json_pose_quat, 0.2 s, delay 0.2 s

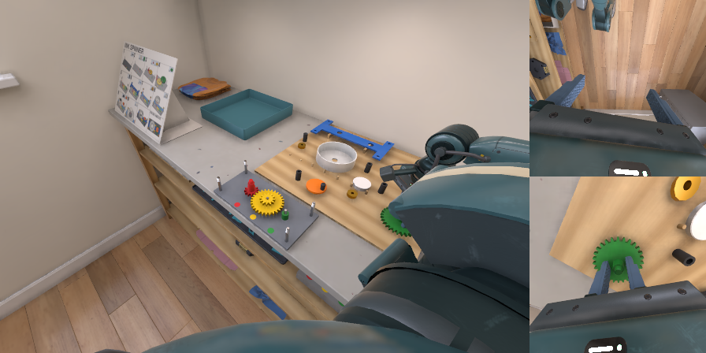R 169 -516 29, 0 0 -100, 88 -48 0, 28. L 289 269 150, 0 0 -100, 0 100 0, 110. Base. Head -36 42. Camera 97 -49 458, 60 -44 -67, -59 -81 0
{"right": {"position": [0.169, -0.516, 0.029], "rotation": [0.001, 0.859, 0.511, 0.000], "gripper": 0.028}, "left": {"position": [0.289, 0.269, 0.150], "rotation": [0.000, 0.000, -1.000, 0.000], "gripper": 0.110}, "base": [0.000, 0.000, 0.000], "head": [-0.629, 0.730]}

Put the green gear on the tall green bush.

{"right": {"gripper": 0.002}}
